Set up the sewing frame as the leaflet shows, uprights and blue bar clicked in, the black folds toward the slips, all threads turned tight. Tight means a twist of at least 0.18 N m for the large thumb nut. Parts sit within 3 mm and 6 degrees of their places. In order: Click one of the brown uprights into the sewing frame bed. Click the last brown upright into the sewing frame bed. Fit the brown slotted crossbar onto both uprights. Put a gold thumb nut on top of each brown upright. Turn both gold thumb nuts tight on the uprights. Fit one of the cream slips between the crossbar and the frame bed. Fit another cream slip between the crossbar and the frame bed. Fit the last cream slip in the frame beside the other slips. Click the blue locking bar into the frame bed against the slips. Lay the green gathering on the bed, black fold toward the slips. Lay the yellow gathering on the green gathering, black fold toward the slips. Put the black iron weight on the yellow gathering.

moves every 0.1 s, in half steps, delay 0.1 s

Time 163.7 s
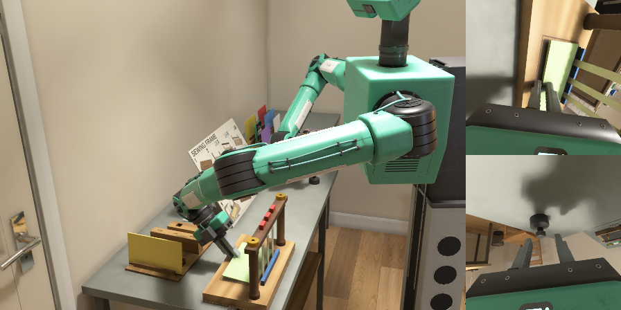C520 R570682695556571543439500579042e587585727 L494685545560576476572436475010e499596486

hold
L502498501
L502498501499502502500
L502498501
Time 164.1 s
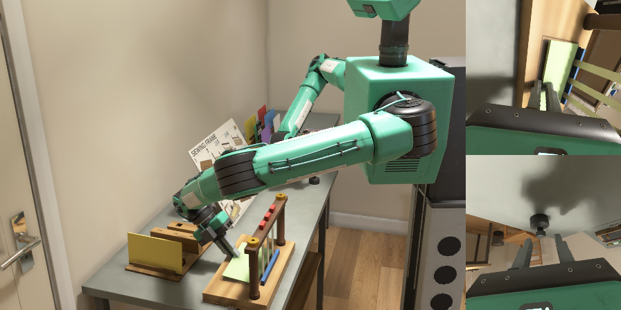C520 R570682695556571543439500579042e587585727 L494685545560577476572436474010e499596486

L502498501500502500500
hold
L501500498
hold
hold
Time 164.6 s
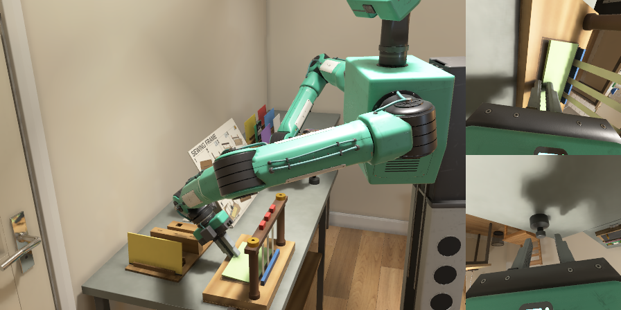C520 R570682695556571543439500579042e587585727 L493685545560576475572435474010e499596487

L501498498501500503510
L501498498501500503504
hold
L489500503
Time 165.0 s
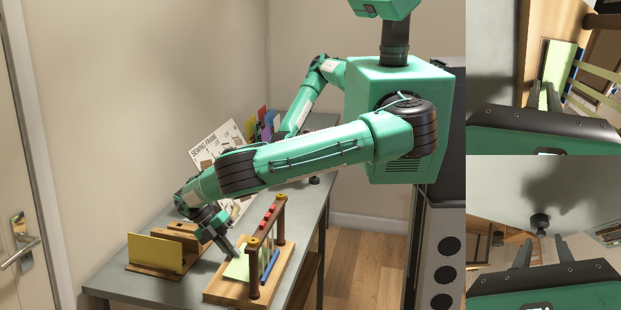C520 R570682695556571543439500579042e587585727 L494685545559577476572436474014e499596487

L478494507
L474484507
L476478508
L486482506
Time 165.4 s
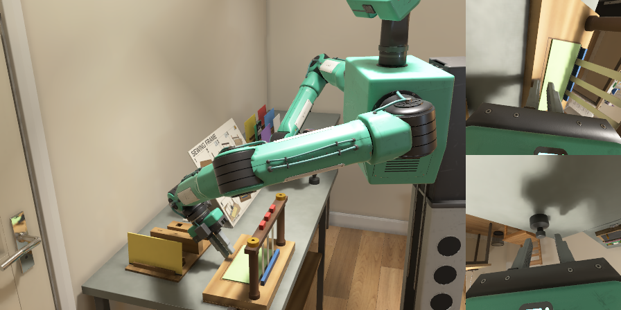C520 R570682695556571543439500579042e587585727 L488683547559577476572436474014e498596490

hold
hold
hold
L493488501500502500500
L480474503501508503505
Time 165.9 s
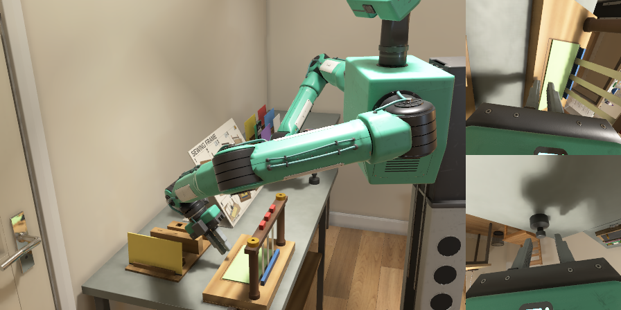C520 R570682695556571543439500579042e587585727 L487682548559577476572436473014e498595491

L461458507504524509500
L444450505509542514504e491452536
Re500504500 L434446502510552516500e492450532
L430448500512556515500e495456522
